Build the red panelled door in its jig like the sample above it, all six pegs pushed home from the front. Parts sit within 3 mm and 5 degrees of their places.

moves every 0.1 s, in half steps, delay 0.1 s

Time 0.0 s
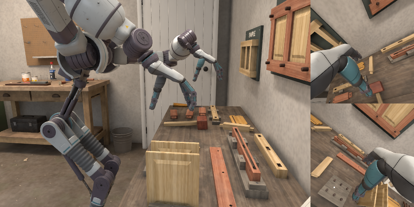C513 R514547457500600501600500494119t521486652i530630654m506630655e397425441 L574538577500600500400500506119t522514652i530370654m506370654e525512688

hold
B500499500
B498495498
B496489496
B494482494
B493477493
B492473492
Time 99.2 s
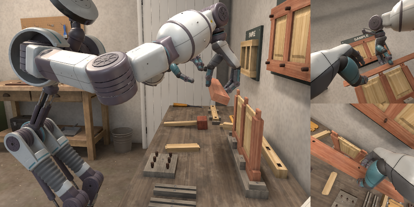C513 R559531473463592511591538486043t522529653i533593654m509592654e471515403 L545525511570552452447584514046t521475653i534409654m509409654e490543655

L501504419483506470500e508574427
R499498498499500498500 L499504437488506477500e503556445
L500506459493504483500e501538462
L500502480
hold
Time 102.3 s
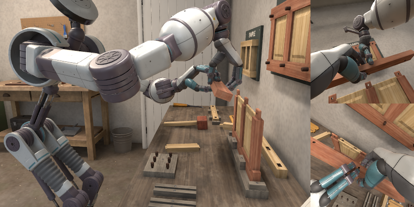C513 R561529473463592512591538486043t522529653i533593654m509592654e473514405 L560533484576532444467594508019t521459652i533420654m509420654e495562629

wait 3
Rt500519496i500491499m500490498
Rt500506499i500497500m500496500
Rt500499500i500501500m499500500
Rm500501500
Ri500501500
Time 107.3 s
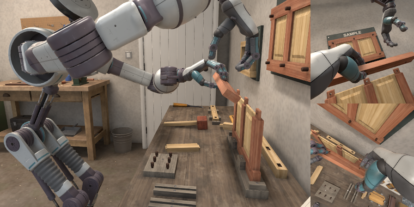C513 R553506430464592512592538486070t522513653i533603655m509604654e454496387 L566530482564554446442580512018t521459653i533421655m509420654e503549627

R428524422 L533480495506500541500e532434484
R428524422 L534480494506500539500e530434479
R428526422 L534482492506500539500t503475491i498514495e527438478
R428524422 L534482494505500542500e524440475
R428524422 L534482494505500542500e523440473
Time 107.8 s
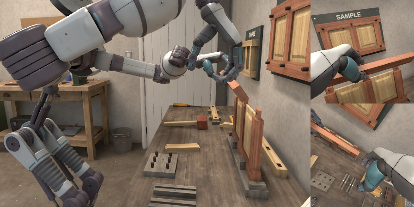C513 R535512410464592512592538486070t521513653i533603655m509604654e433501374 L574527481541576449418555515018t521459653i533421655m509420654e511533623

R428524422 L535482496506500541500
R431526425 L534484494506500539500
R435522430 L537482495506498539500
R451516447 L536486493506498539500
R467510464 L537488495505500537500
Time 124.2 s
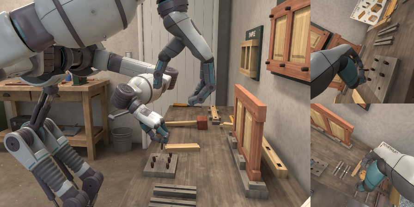C513 R513520386463592512591538486070t522513653i533603655m509604654e404503364 L508588468541590514427523564000t524457634i528431636m509444578e515537581

L523478473469478504500e491528499
L526478478469476504500e489528500
L531480487469474504500e490528507
L537482495470474506500e490528513
L539486501472474505500e490528517
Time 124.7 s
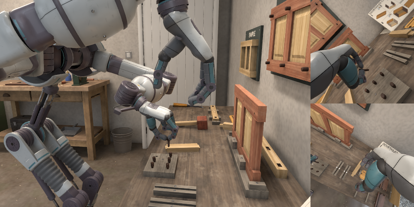C513 R512520386463592512591538486070t522513653i533603655m509604654e404503364 L515583462535594498414533539000t524457634i528431636m509444578e513544582

L543484504471474504500e490528517
L543484504471474504500e489528515
L544486505472474505500e488528514
L543484504474474505500e489526509
L542486506474472505500e487526505
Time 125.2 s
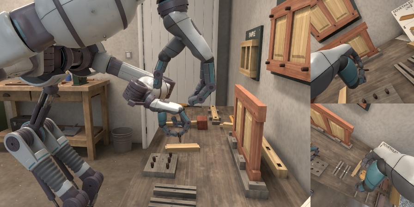C513 R513520386463592512591538486070t521513653i533603655m509604654e404503364 L524579462532593484407535513000t524457634i528431636m509444578e510550585

L542488506471472504500e487528505
L544490512473472503500e486528508
L546496522476472504500e487528514
L546498531476470504500e486528519
L547504539475470502500e483530522
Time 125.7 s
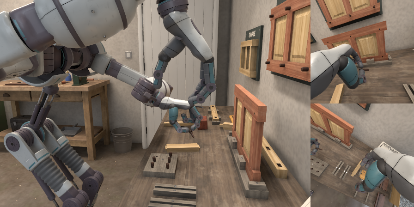C513 R513520386463592512591538486070t522513653i533603655m509604654e404503364 L537576466534589470407529479000t524457634i528431636m509444578e506558589

L548508542477468501500e482530523
L551508544477468501500e483528522
L548508542477468503500e483526520
L549508544477468503500e482526519
L549506544477468503500e483524516
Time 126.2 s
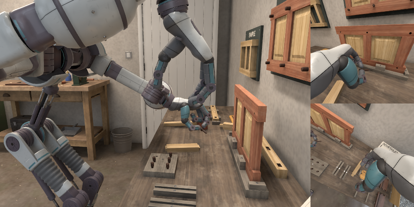C513 R513520386463592512591538486070t522513653i533603655m509604654e404503364 L548578475541583463415520452000t524457634i528431636m509444578e503564593

L546512546477468503500e483528516
L544512548477468501500e482526514
L544518557480466500500e478526520
L540524568482466499500e476528525
L534532575482466499500e475530528
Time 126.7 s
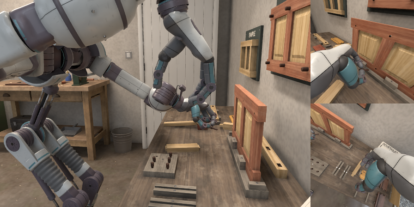C513 R513520386463592512591538486070t522513653i533603655m509604654e404503364 L561581488550576460432506427000t524457634i528431636m509444578e498571598

L534536579482464499500e474530531
L533536582485464500500e472528527
L533534582485464500500e472526525
L532536580485464500500e473526522
L532536580485464500500t503489494e476522521
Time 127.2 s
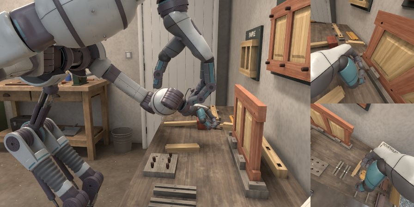C513 R513520386463592512591538486070t522513653i533603655m509604654e404503364 L570589509562571466457494410000t524457634i528431636m509444578e491578606

L533536573487466499500e478520516
L535532561487472499500e473530503
L537530541491480499500e470534487
L535530522496488500500e481526480
L531520506499494498500e495508483
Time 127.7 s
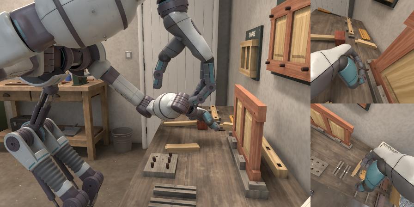C513 R513520386463592512591538486070t522513653i533603655m509604654e405503364 L579597524569567474480483404000t525458634i528431636m509444578e484585608

L522514500e502500490
L512504497
hold
hold
hold
L506500498
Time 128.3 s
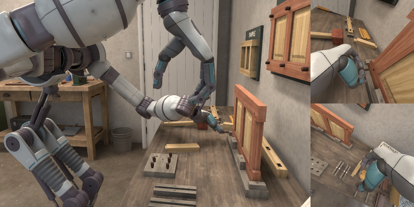C513 R513520386463592512591538486070t522513653i533603655m509604654e404503364 L583600525570567475481483403000t525458634i528431636m509444578e484586606

L511500495
L517498493499502503500
L517498495
L518500497
L514502496
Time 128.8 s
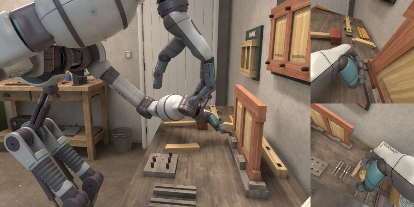C513 R513520386463592512591538486070t522513653i533603655m509604654e404503364 L586600524569568474481482403000t525458634i528431636m509444578e485585604

L512500497
L510500498
hold
L502500499
hold
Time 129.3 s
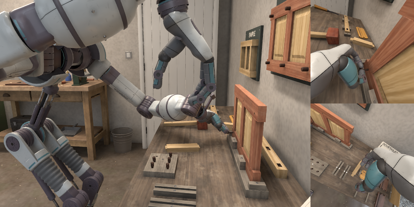C513 R513520386463592512591538486070t521513653i533603655m509604654e404503364 L589600523569568474481482403000t525458634i528431636m509444578e486585603

hold
L502500499
L506500498
L508500499
L508500499
hold
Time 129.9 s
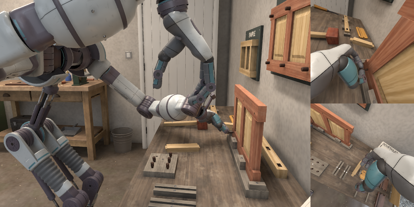C513 R512520386463592512591538486070t522513653i533603655m509604654e404503364 L589600523569568474481482403000t525458634i528431636m509444578e486584602

hold
hold
L506500498
hold
L507500497
hold
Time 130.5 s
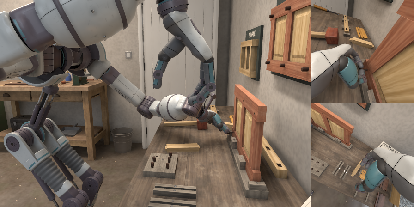C513 R512520386463592512591538486070t522513653i533603655m509604654e404503364 L590600523569568474481482403000t525458634i528431636m509444578e486584602

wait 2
Lt502491496i501508496
Lt501497499i500503499
Lt500501500i500499500
hold
Lt500502500
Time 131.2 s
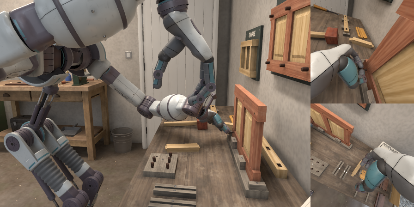C513 R512520386463592512591538486070t521513653i533603655m509604654e404503364 L590600523569568474481482403000t525458634i528431636m509444578e487584602

Lt500502500i500498500
L500500500t500504500i500497500
Lt500506500i499491500m500501504
Lt499507500i498490499m500502509
Lt499504499m500502509
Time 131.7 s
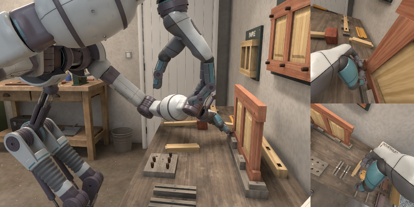C513 R512520386463592512591538486070t521513653i533603655m509604654e404503364 L590600522569568474481482404008t525463634i528424636m509445580e487584601

Lt500500499m500501509
Lm500500506
Lt500499500
Lm500499502
L498500501
L496500502i500501500m500500501e502496506
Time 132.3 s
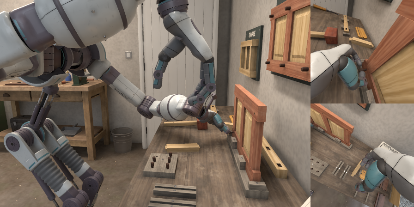C513 R512520386463592512591538486070t522513653i533603655m509604654e404503364 L590600523569568474481482404012t524465633i526419635m509446592e487584601

L490500502e501498508
L478500505e496502510
L467502503
L468500492
L477502477
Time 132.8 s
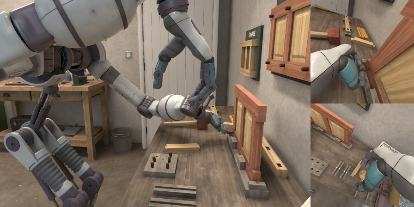C513 R513520386463592512591538486070t522513653i533603655m509604654e404503364 L586600523569567474480482404012t524465633i526420635m509446593e486585604

L485500465
L493502464
L504500474
L516500487e513490486
L522500495
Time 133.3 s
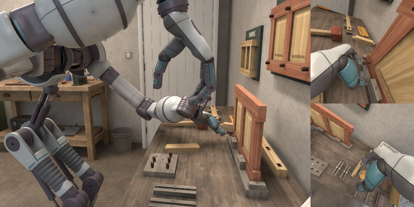C513 R512520386463592512591538486070t521513653i533603655m509604654e405503364 L584600516569567474481483403012t524465633i526420635m509446593e486585598

L522502495
L523502497i500499501
L524502496
L524502496
L524504496i500498501
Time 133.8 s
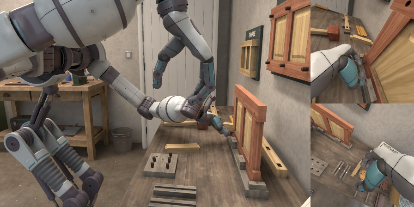C513 R512520386463592512591538486070t522513653i533603655m509604654e404503364 L588600515569568474481483403011t524465633i526420634m509446593e487584596

L524502496500502500500i499498502
L514504496
L502502499i499498503
L488502503i499498504e497502514
L476502506e493504520
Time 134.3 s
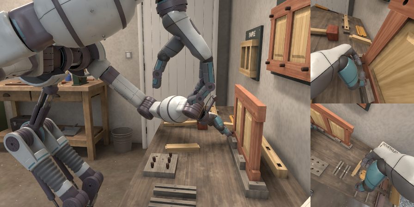C513 R512520386463592512591538486070t522513653i533603655m509604654e404503364 L589600515569567474481483403012t524465633i526419635m509446593e488584595

L468498507i500501500
L476496506
Li500501498
Li500501499
hold
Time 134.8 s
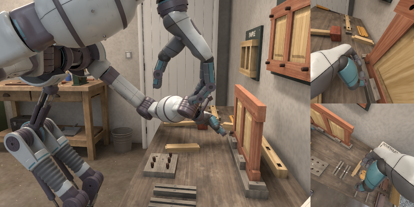C513 R512520386463592512591538486070t521513653i533603655m509604654e404503364 L584600516569568474480483403012t524465633i526419636m509446593e486585598

hold
Rt500497501i499504501m500494499
Rt500489501i496512501m498475488
Rt500481500i492519500m498459466
Rt500482500i491517499m500459449
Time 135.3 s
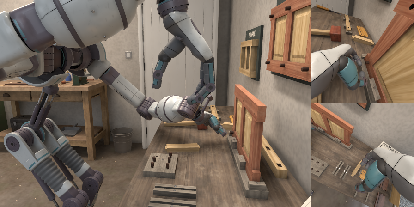C513 R512520386463592512591538486072t521509654i532608656m508595651e404503364 L584600516569568474480483403012t524465633i526419636m509446593e486585598

Rt500484498i492514497m500478456
Rt500490498i497507498m501491473
Ri498503499m501497491
Ri499502499m501498495
hold
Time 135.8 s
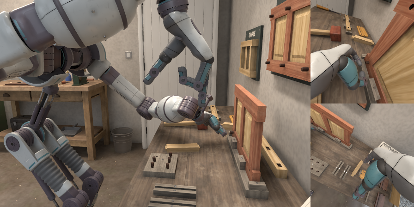C513 R512520386463592512591538486084t521486652i523629653m508554596e404503364 L584600516569568474480483403012t524465633i526419636m509446593e486585598

R501502502t500506501i499499500 L498500501
R500508511498500501500t500510501i499496501 L490496502
R500516522492498501500t500512501i500493502 L479490507
R501530539484496503500t500511500i500490501 L462480518
R501542554480494504500t500511500i500489501 L446472532e466528523
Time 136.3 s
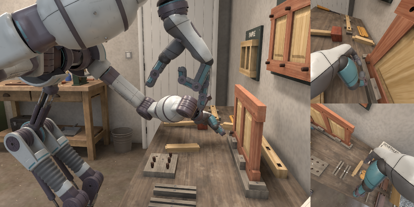C513 R513522388463592508591538485071t522497653i521624654m509554593e405504365 L581599517569568474480483403012t524465633i526419636m509446593e485586600

R502550566476492506500t500511500i500489500 L435466547e447544525
R501552569474492505500t500510500i500490500 L429462558e441546529
R501554569474490505500t500510495i500489500 L425460564e440544532
R501554569476490504500t501511487i500489494 L426460566e442538533
R501556569477490501500t502510484i501489488 L429460569e448530535
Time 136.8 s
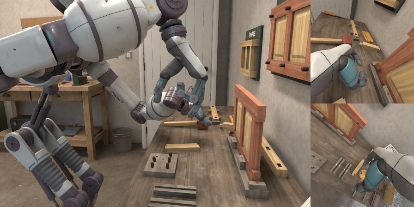C513 R513534402459591488591539483049t522512652i522608655m509554593e411506366 L566590528569568473480482404012t524465633i526419636m509446593e474595606

R499556570476488499500i503490483 L436456570e430544508
R499556570478486499500t502506491i503492486 L441452575e409560476
R499556570480486498500t500508495i502491492 L444450578e404564458
R498556566481486495500t500510497i501491497 L450448582502496499500e419550458
R498556568481486495500t500509499i501494499 L456446582e434538458
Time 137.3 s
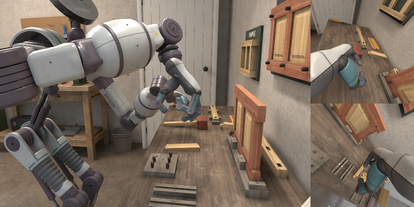C513 R513548419462586466593535485026t524525634i525591636m509554593e422511370 L550578546568568472479482404012t524465633i526419636m509446593e455607607

R498556568482484494500i500495500 L463444583e450526458
R498556568484484494500t500501500i500496500 L471442586e465520458
R498556568485482491500 L484440585e486512456
R498556566487482490500t500501500i500498500 L496438582e505502455
R498556566489480489500t500503500 L511438578e525492457
